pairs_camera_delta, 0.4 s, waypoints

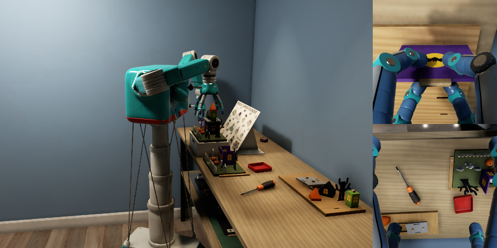R 103 -65 1540, 0 97 24, 60 -19 78, 126, tips 0 -73 123, 72 0 123, 0 72 123, -72 0 123. L 110 -38 2622, -2 97 23, -81 -15 56, 26, tips 0 20 123, 20 0 123, 0 -20 123, -19 0 124. Base. Camera 658, 0 -97 -23

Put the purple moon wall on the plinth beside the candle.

R: position x=+0 y=+0 z=+0 thumb thumb_x=+0 thumb_y=+0 thumb_z=+0 | L: position x=+0 y=+1 z=+1 rotation rx=+0.0 ry=+0.0 rz=-0.1 grip=-10 thumb thumb_x=+0 thumb_y=-5 thumb_z=+0 index index_x=-4 index_y=+0 index_z=+0 middle middle_x=+0 middle_y=+5 middle_z=+0 ring ring_x=+6 ring_y=+0 ring_z=+0 | base forward=+0 left=+0 turn_left=+0.0
